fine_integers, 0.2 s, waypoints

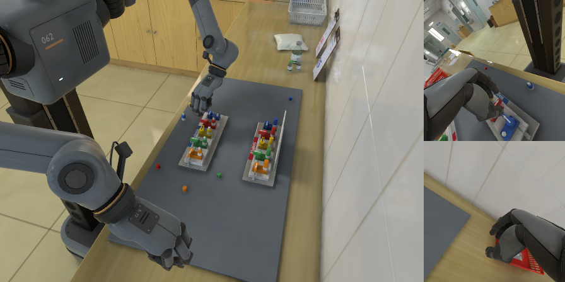R 612 -352 250, 1 1 -100, 100 3 1, 28, tips 17 24 123, 25 68 125, 6 69 124, -13 40 67. L 409 230 99, 0 1 -100, 30 96 1, 28, tips 17 -25 124, 26 -70 124, 6 -69 124, -13 -41 66. Base. Camera 786 -545 755, -29 66 -69, 92 40 0
61238,-35226,24990,-21844,-22563,-164,2758,1665,2447,12327,2546,6839,12506,560,6871,12447,-1310,4018,6652,40853,22998,9914,-4681,-31028,-116,2820,1728,-2471,12374,2562,-6999,12448,560,-6883,12430,-1316,-4073,6623,0,0,0

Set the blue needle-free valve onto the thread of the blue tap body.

61075,-35222,25053,-21856,-22575,-167,2771,1660,2445,12323,2537,6846,12504,560,6877,12444,-1327,3983,6631,33068,24436,7449,4494,-31069,-47,2920,1740,-2467,12381,2521,-7019,12446,560,-6898,12433,-1324,-4076,6642,0,0,-3
